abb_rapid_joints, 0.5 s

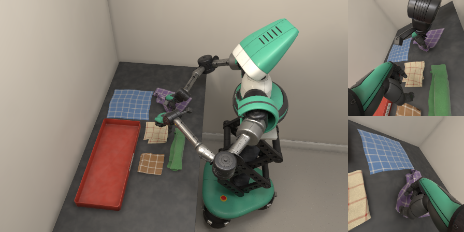R joints 67 25 -77 103 32 -114 115, 478 -75 901, 1 1 -100, 66 -75 0, 19, tips 14 23 125, 15 70 126, 7 44 75, -10 40 66, -21 39 59. L joints 82 66 -75 115 90 -58 -7, 468 161 998, -1 1 -100, -59 80 1, 28, tips 15 -17 124, 15 -77 126, 7 -43 74, -10 -40 66, -21 -39 60. Torso joints 277. Base. Camera 297 1192 2229, 9 -67 -74, -99 -12 0
T_ROB_R: MoveAbsJ [67.3,24.5,-77.0,103.5,31.9,-114.3,114.6], vmax, fine, tool0;
T_ROB_R: g_MoveTo 18.8;
T_ROB_R: Set_thumb [14.4,23.3,124.6];
T_ROB_R: Set_index [15.0,70.3,125.8];
T_ROB_R: Set_middle [6.7,43.7,74.6];
T_ROB_R: Set_ring [-9.6,40.4,65.9];
T_ROB_R: Set_little [-21.5,39.4,59.3];
T_ROB_L: MoveAbsJ [82.0,66.0,-75.4,114.8,90.1,-58.2,-6.5], vmax, fine, tool0;
T_ROB_L: g_MoveTo 28.4;
T_ROB_L: Set_thumb [15.1,-16.6,124.3];
T_ROB_L: Set_index [15.2,-76.6,125.8];
T_ROB_L: Set_middle [6.6,-43.3,74.0];
T_ROB_L: Set_ring [-10.1,-40.2,66.3];
T_ROB_L: Set_little [-21.0,-38.8,59.9];
Set_torso [276.8];
Set_base [0.0,0.0,0.0];

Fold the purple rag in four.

T_ROB_R: MoveAbsJ [70.0,32.9,-78.7,112.8,33.0,-104.8,101.7], vmax, fine, tool0;
T_ROB_R: g_MoveTo 22.7;
T_ROB_R: Set_thumb [15.4,21.0,124.6];
T_ROB_R: Set_index [15.0,72.5,125.8];
T_ROB_R: Set_middle [6.6,43.5,73.7];
T_ROB_R: Set_ring [-9.6,40.4,66.0];
T_ROB_R: Set_little [-21.2,38.6,58.6];
T_ROB_L: MoveAbsJ [82.9,59.7,-76.5,113.3,82.8,-58.3,-8.9], vmax, fine, tool0;
T_ROB_L: g_MoveTo 28.3;
T_ROB_L: Set_thumb [14.9,-17.3,124.3];
T_ROB_L: Set_index [15.2,-75.9,125.8];
T_ROB_L: Set_middle [6.6,-43.3,73.6];
T_ROB_L: Set_ring [-10.2,-40.4,65.6];
T_ROB_L: Set_little [-20.7,-38.7,59.9];
Set_base [0.0,-0.1,0.0];
